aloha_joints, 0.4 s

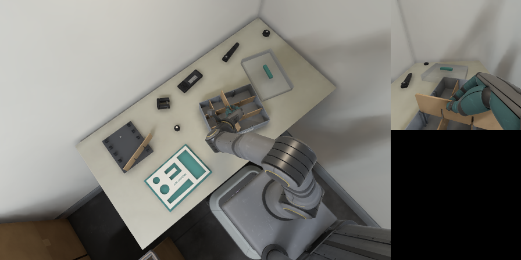R joints -24 21 -10 132 103 -55 27, 443 -79 111, 67 -27 -69, -37 -93 1, 0, tips 13 35 105, 13 46 106, 6 37 54. Torso joints 537. Base. Camera 218 245 992, 26 -17 -95, -62 -78 -3
[-0.419, 0.367, -0.175, 2.302, 1.794, -0.953, 0.463, 0.00, 0.013, 0.035, 0.105, 0.013, 0.046, 0.106, 0.006, 0.037, 0.054, 0.537, 0.000, 0.000, 0.000]

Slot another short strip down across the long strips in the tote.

[-0.419, 0.393, -0.175, 2.302, 1.780, -0.944, 0.493, 0.00, 0.014, 0.043, 0.102, 0.015, 0.039, 0.103, 0.006, 0.037, 0.054, 0.537, 0.000, 0.000, 0.000]
